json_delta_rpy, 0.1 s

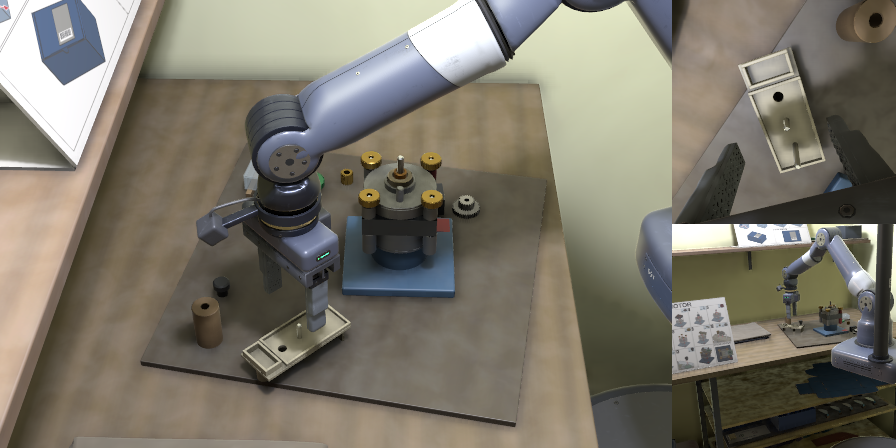R 615 -77 102, 0 0 -100, 36 -93 0, 68. Camera 823 742 942, -23 -72 -65, -95 32 -2

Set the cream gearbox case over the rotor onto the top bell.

{"arm": {"position": {"x": 0.2, "y": -0.3, "z": -5.4}, "rotation": {"roll": 0.0, "pitch": 0.0, "yaw": 0.3}}}
